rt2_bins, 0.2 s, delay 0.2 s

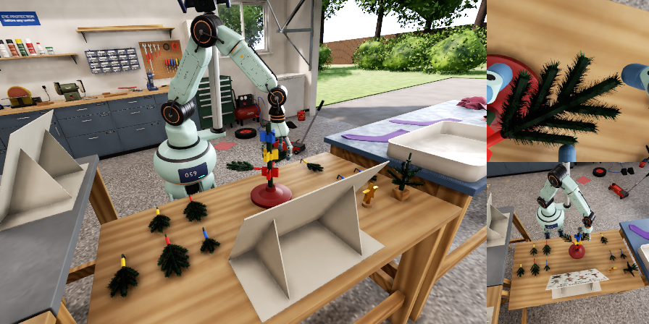R 292 334 138, -5 2 -100, 29 96 0, 103, tips 0 -61 147, 52 29 146, -51 28 146. Base. Camera 1039 -180 537, -82 38 -43, 45 89 -8

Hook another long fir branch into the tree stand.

0 127 127 147 128 128 128 36 128 123 128 132 131 128 122 132 128 128 128 128
